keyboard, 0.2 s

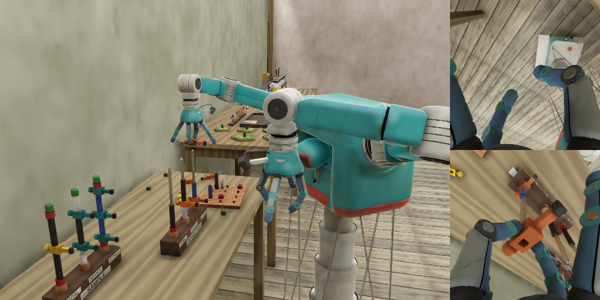R -127 394 1486, 2 100 -1, -27 0 -96, 16, tips 0 -14 123, 82 0 119, 0 15 123, -82 0 119. L 113 361 815, 0 100 0, -92 0 40, 30, tips 0 22 123, 96 0 109, 0 -22 123, -96 0 108. Base. Camera 728, -1 28 96, 100 2 0

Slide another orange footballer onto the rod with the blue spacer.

R> a1 f18 l1 x15 thumb 0 -1 0 index -1 0 0 middle 0 2 1 ring 1 0 1
